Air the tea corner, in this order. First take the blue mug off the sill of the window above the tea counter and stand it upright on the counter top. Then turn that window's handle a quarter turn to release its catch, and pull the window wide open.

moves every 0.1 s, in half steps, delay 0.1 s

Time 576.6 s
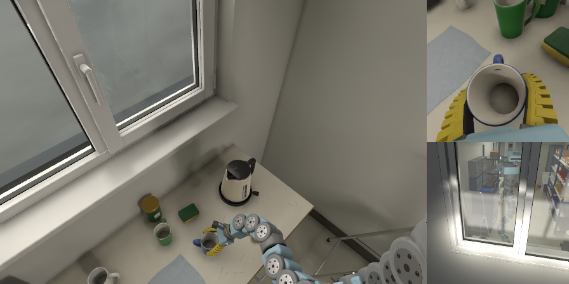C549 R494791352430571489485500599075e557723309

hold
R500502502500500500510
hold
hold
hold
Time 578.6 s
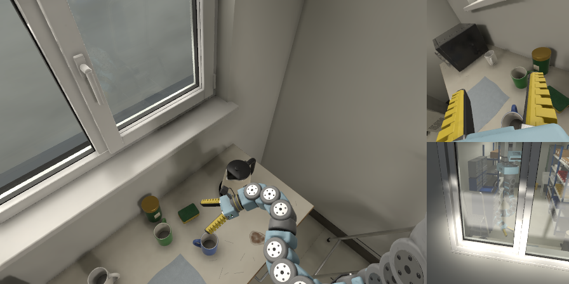C549 R489728358412542477481512597092e553705317

R464396509498500498500e508496540
R467396507499500494500e508490552
R470396509501500492500e508480566
R470394511504502490500e502466575
R466398513504506490500e491454571
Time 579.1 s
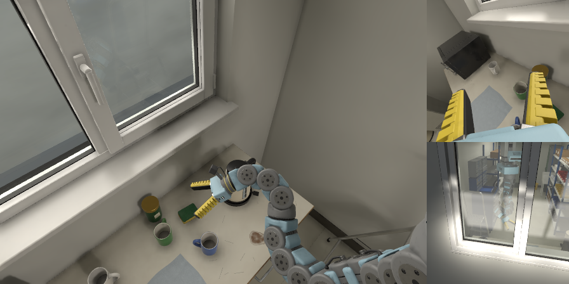C549 R481702361415548478482512598092e555702328

R463400516503510492500e480444566
R456402521505514495500e478440563
R452406525505518497500e480436564
R449410528505522497500e483434558
R445412530506524499500e479428553
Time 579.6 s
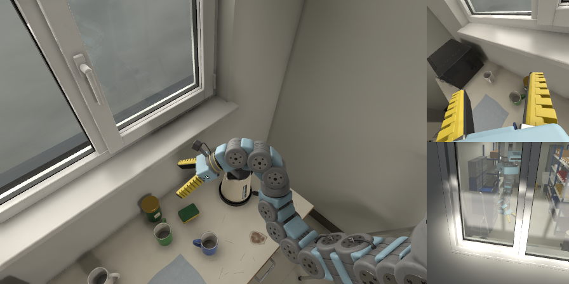C549 R469675366417556491496509599092e550686347

R443416529506526503500e477428543
R442418531506530503500e464430521
R440420535508532503500
R436422536507534505500
R436424536507534505500
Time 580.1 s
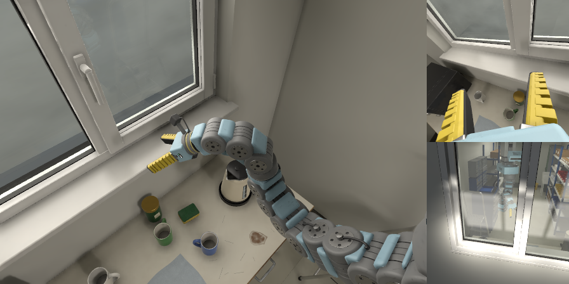C549 R453652376418555516522504597092e540665357

R433424538507536505500
R433426540509538507500
R433428538509538507500
R436430536509540507500
R438430537509540507500
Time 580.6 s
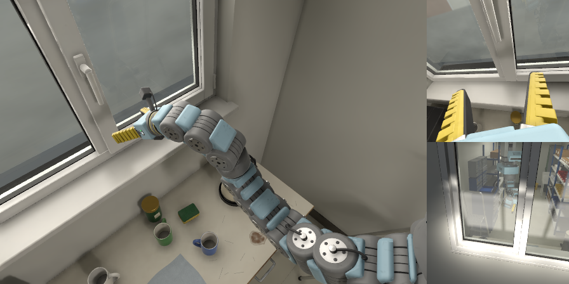C549 R434631386425549545552501585092e518646348

R446438532509536507500
R456452525509530507500
R473476514508520503500
R491492503
hold
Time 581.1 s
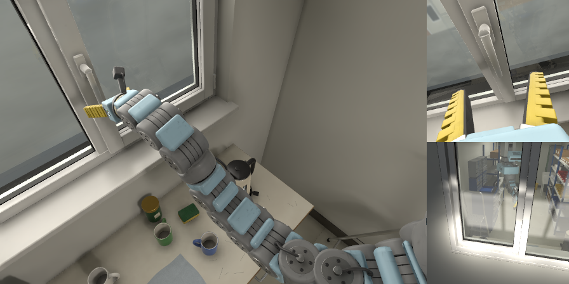C549 R422618394437543564572501570092e498630330

hold
hold
hold
hold
R500502500
hold
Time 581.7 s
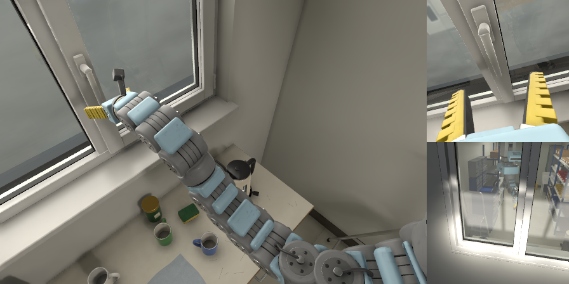C549 R422618393437542565572500570092e498631330

hold
hold
R476518525500500500460
R452534547500500500460
R449534551500500500460
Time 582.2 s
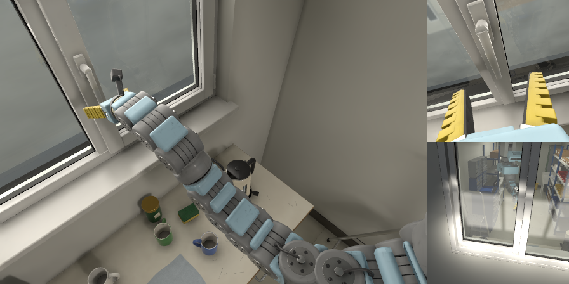C549 R418622397437543565572500570085e497630330

R459526544502500502464
R468522535
R476514525
R486508512
R497502504500500500500
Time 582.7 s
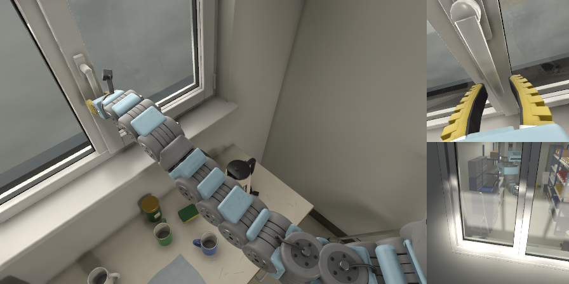C549 R408629408437542565572500570042e491623332

hold
hold
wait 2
R500498500
R500496500
hold
